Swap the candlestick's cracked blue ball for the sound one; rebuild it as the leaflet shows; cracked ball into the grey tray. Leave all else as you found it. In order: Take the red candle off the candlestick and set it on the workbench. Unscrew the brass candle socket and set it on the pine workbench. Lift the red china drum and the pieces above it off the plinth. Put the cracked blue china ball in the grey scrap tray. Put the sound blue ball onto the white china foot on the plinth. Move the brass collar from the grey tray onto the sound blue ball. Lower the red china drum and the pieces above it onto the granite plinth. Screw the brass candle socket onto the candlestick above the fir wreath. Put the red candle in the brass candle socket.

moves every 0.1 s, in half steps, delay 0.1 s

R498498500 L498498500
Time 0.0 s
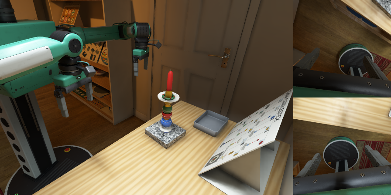C528 R442578384501600500461500408110e387535309 L494579478500600500460500408110e461537565

B501503499
B503511497
B505522495
B507533493
B510542491
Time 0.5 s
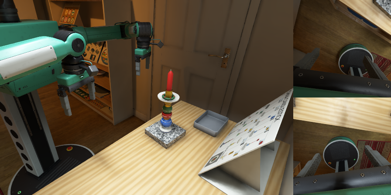C528 R445578387501600500460501408110e389535312 L497579481500600500459500409110e465537568

B512551488
B514557487
B515562485
B516565485
B516566485
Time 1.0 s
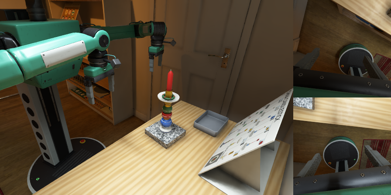C528 R460578407501600500456500410110e400535333 L517579498500600500455500411110e487537584

B516564486
B515561486
B513556487
B512550488
B510542490
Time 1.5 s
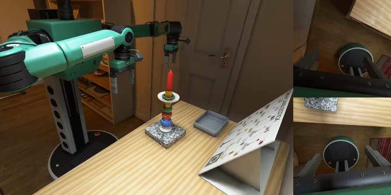C528 R478578428501600500451500413110e414535357 L540579516500600500450499413110e514537604

B508532492
B505522495
B502511498
hold
hold
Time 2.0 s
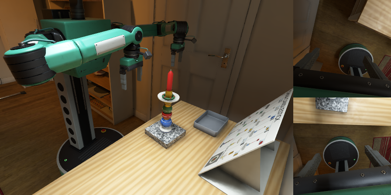C528 R485578435501600500449500414110e420535368 L549579522500600500449499414110e528537612

hold
R500500502
hold
hold
hold
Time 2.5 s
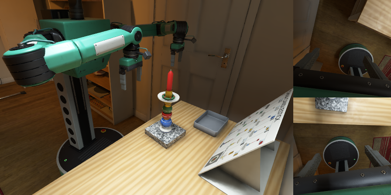C528 R485578435501600500449500414110e421535368 L549579522500600500449500414110e527537612

R483492506500508500460 L493492481500504498460
R465482515500516500460 L488484460499508496460
R446470524500526500460 L481474435497514493460
R431464532500534500468 L476466414495520493469
R424460535500536500500 L474464403495522493500
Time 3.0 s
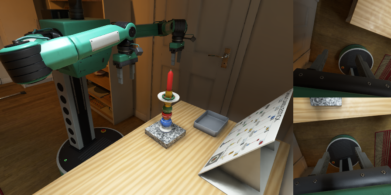C528 R477574439501600499437500422054e419533367 L546576512503600498442500419059e530536606

R426462536502536502500 L475464399495522493500e528476409
R441468530502530502500e488468498 L475464399493522493500
R456476522502522500500e492476501 L473462399493524493500
R476486511500510500500e496488499 L474462401493522493500
L475464399493522493500
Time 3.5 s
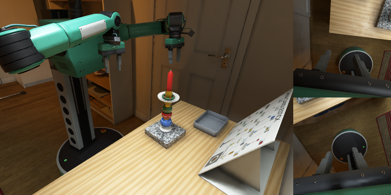C528 R462566447501600500419501441050e416525367 L539566485508599492426500433056e537529583

L475464399493522495500
L472464401493522495500
L472462401491522495500
L474464403491522495500
L474464403491522495500
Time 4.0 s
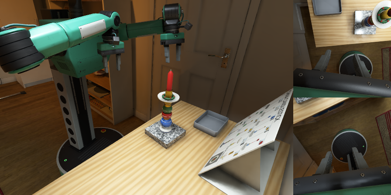C528 R461566446500600500419500441050e416525367 L533557458510598484414500449056e538525559

L474462401491524495500
L474462401490522497500e478480414
L474464403490522497500e474478415
L474464405490522497500
L475466409490522497500
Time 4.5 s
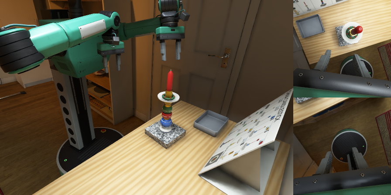C528 R461566446500600500419500441050e416525367 L526547431509596474405500468056e533520537

L480472428492516497500
L487480452494510499500
L493490479496506499500
hold
L499498504
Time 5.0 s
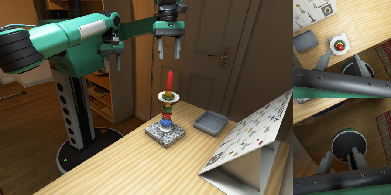C528 R461566446500600500419500441050e416525367 L522542416507595469402500479056e527518522

R499498504
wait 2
R499498504 L499496506
R499496506
hold
R497498504 L497498504
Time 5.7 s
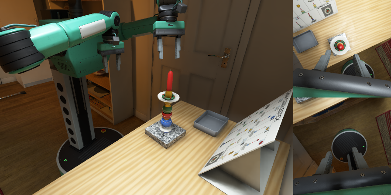C528 R461566447500600500419500441050e416525367 L522542417507595469402500479056e527518523

hold
hold
R500498502500540500500 L502518500500500500488
R499498504500580500500 L505540495
R500498502500596500500e492478501 L508566487e503532494
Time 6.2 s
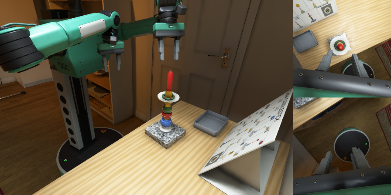C528 R461566447500600500409500458050e416524367 L522545416507595469402500479044e527519523

R500498502498596500500 L507580483
R500498502498598500500 L505574482
R498498502500596500500e491480503 L502550486498500500474
R498498502500594500500 L501524494
R497498504500596500500
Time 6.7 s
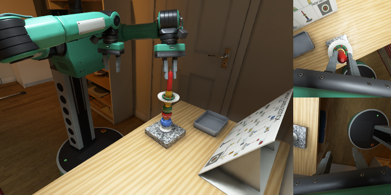C528 R461566447500600500410500544050e414518367 L524561412507595468402500479021e528528520

R499498504500598502500e493474505
R500498502500596500500 L500504502502500500500
R500498500498596500500 L500504502502500500497
R500500502498590500500
R500498502500556500500
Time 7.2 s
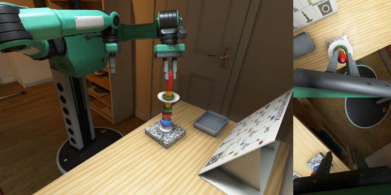C528 R461566447500600500478500597050e411512368 L524561412507595468402501479020e528528520

R500498502500520500500
hold
hold
L498484502
L497462504
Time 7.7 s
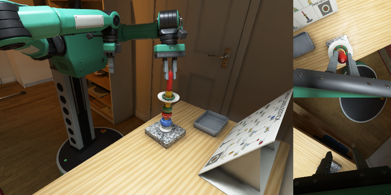C528 R461566447500600500494500600050e411510368 L524561411507595469402500479020e528527520

L499440504
L501434508
L510454518500504500500
R502498502500502500500 L522486530500508500500e511496524
R515500494500506500500 L538518546500514500500e524516546
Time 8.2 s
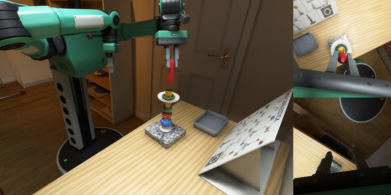C528 R461566447500600500494500600050e411510368 L525549413506595469402500481020e527522520

R530500486500512502500 L545540561500518502500e532534559
R552502473500522502500 L552558570500520502500e534548570
R572502464498530500500 L554562573500522500500e530550569
R581504457498534500500 L554568573500522500500e526550571
R583502456498534500500 L550570570500520500500
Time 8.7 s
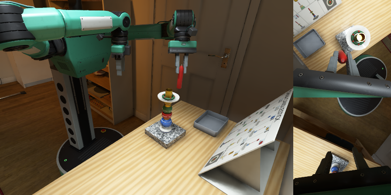C528 R477566438499600500516500599050e414512369 L540565432500595468400500501020e536533541

R586502454498536498500 L548572570500518500500
R586502454498536498500e530502515 L545574567500518500500
R584502452500536500500e534502517 L545576567500516500500
R586500452500536498500e539504520 L543580567502516500500
R586502454498534498500 L543578565500516500500
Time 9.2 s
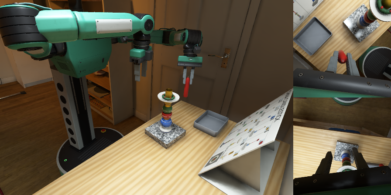C528 R498567427499600501544500590050e421512372 L552583448495595468401500515020e539544555

R586502454498534498500 L541580565500516500500
R583502456498534500500 L541578565500516500500
R577502457498532500500 L536576556500514498500e495534536
R560500466498526498500 L523578538500508498500e495532521
R540498478498518498500 L509576520500504500500e495532503
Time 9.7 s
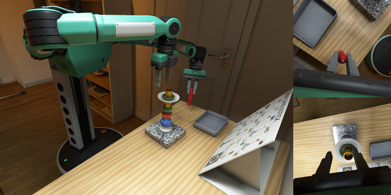C528 R520568415499600500569501572050e432514379 L563605463491595469404500529020e538555569

R518498488 L501560506
L498536502
R498498502500500498500 L496516499
hold
hold
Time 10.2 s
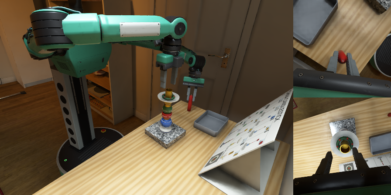C528 R524568413500600500573500568050e435514381 L564615465491594468405501530020e538560570

hold
hold
R498498500
R498498498
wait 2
R498500500
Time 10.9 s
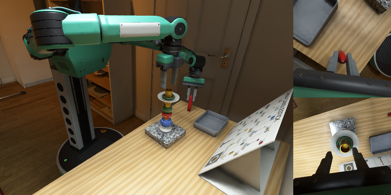C528 R524568412500600500573500568050e435514381 L564615465490594468405500530020e538560570

hold
L496510499502500500526
hold
L496504499
hold
R495498503 L497492504
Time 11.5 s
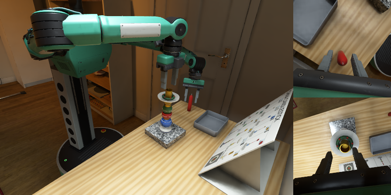C528 R524568412500600500573500568050e435515381 L564617465490595469405500530046e537561570

R501516506 L499480506
R507536509 L501466510
R505546507 L504446517
R501540504500500500460 L505432521
R496522501500500500460 L503436519
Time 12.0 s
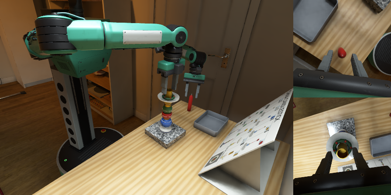C528 R525576414500600500573500568049e437518381 L565606468490595469405500530046e538556573

R496508501500494500460 L502454512
R498502500500456500471 L499478506
R496502499500422500500 L498492502
R496502499500438500500
hold
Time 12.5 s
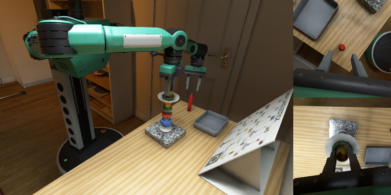C528 R525577414500600500546500589029e437520381 L566601470490595469405500530046e538554574

R498502500500494500500
hold
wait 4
L498498498
hold
hold
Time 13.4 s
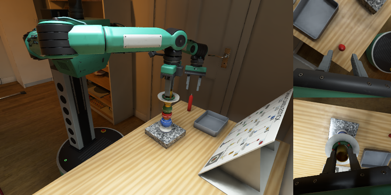C528 R525577414500600500541500591029e437521381 L566601470490595469405500530046e538554574

hold
R498502500500458500500 L498482500494500501526e502490502
R498502500500416500500e504508501 L496464497487502504500e500492514
R498502500502398500500 L489450492477502507500
R498500500502396500500 L481448481468502509500
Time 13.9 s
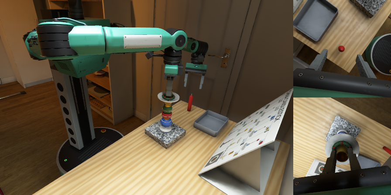C528 R525577414500600499504501600029e437521381 L565596469488592463405500531072e538552576

R498500500502398500500 L469462465466500511500
R498500500502396500500 L457482451466500511500
R498500500502396500500 L443506437464500511500
R498500500502396500500 L436522428462498513500e491554493
R498500500502398500500e504508503 L433530423464498513500e488560484
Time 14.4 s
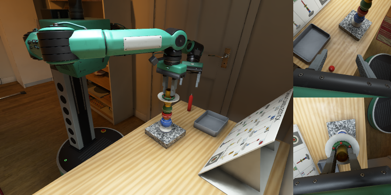C528 R525577414500600499421501561029e438524380 L555591457479574436405500531072e536560580

R496500499502400500500 L433532421464498511500e485568478
R496500501502400500500 L433534421464498511500
R496500501502398500500 L431532423464498511500
R496500501502398502500 L432530425464496509500
R496500501502396502500 L436530430466496509500
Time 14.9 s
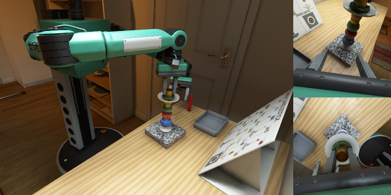C528 R525577414501600499404501472029e437526380 L537600436474547416404500529072e532578575

R496500501502398502500 L449522446473498508500
R496500501502398502500e506506503 L465516462481498505500e474548472
R496500501502398502500 L481506481490498502500e488520484
R496500501502398500500 Le495506491
R496500501502398500500
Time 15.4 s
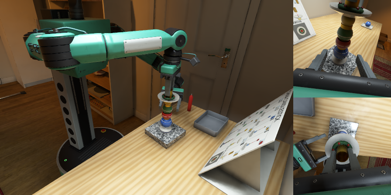C528 R525577414500600500466500406029e438527380 L528604425474529408404500527072e525593568

R496500501502406500500
R496500499500440500500 L498500500
R496500499500478500500
hold
hold
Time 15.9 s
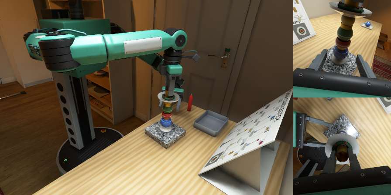C528 R525577414500600500520500402029e438529379 L528605425474529408404500527072e525593568

R496500499500504500521 L494496485
R496500499500514500500 L489494468
R496500499500552500500 L482494447
R498498500500590500500 L479496434
R498498502500606500500 L482496443
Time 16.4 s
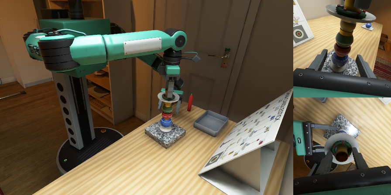C528 R525578414500600500494500400050e438529379 L525604417474529408404500527072e525593561

R498498502500608500500 L487498462e500494458
R498496502500610500500e503490505 L492496483e501494478
R498496502500610500500 L497496495500500500460
R498496502500610500500 L498498502500500500460
R498498502498610500500 L498498502500500500460
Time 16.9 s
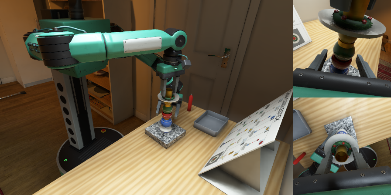C528 R525577414500600500413500451050e438527380 L523604409474529408404500527062e525592553

R500498502498612500500 L498498502500500500460
R500500502500612500500 L498498502500500500490
R498498502500610500500e503492505 L498498502500500500490
R496498501500610500500 L498498502500500498490
R498496502498608500500
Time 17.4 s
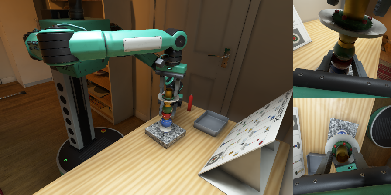C528 R525577414500600500413500550050e438525380 L523604409474529408404500527045e525592553

R498498500498608500500
R498498502500610500500e505486507
R498498502500612500500
R498498502498610500500
R498498502498610500500
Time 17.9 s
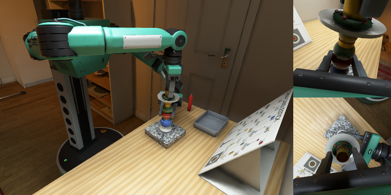C528 R525577414500600500497500600050e437521381 L523604409474530408404500527045e525592553

R498498502500610500500
R498498502500610500500
R498498500498610500500
R498498500498610500500
R498498502500610500500e507484509
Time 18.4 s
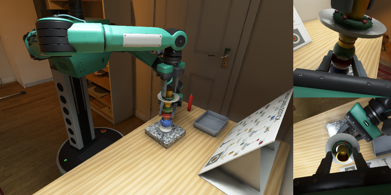C528 R525577414500600500583500556050e437519381 L523604409474530408404500527045e525592553

R498498502500610500500
R498496502498610500500
R498498502500612500500
R498498502500610500500
R498498500500602500460
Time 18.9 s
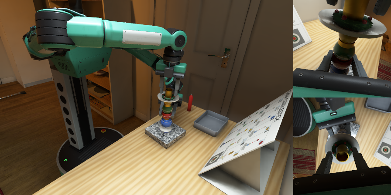C528 R525578414500600500591500458050e437514382 L523604409474530408404500527045e525592553

R500496502500570500460
R498498502500522500460
R498498502500462500471
R498498502500414500500
R498498502500394500500
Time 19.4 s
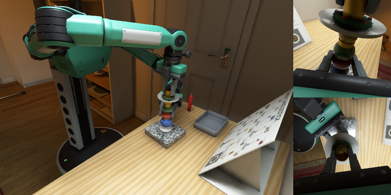C528 R525577414500600500581500441029e437513383 L523604409474530408404500527045e525592553

R498498502500390500500 L498498502500500500500
R498498502500388500500
R498498502502388500500e506514501
R496498501502388500500
R496498501500388500500
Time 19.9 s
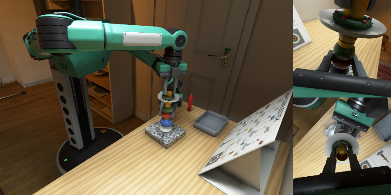C528 R525577414500600500592500539029e437517382 L523604409474529408404500527045e525592553

R496498501500390500500
R496498501502388500500
R494498501502388500500
R494498501502388500500
R494498501502390500500e504510501
